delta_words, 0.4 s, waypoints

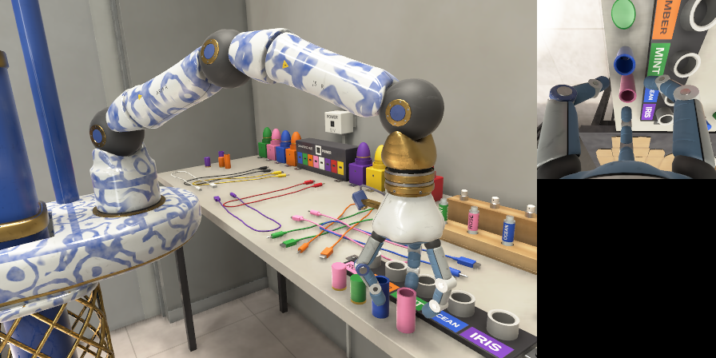R 169 304 471, 0 100 -1, 100 0 0, 57, tips 0 -36 146, 31 18 147, -32 18 147. Base. Camera 360, -2 26 97, 100 7 0

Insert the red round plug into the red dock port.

R up 42 close 1t500500500i500500500m500500500 B500500500
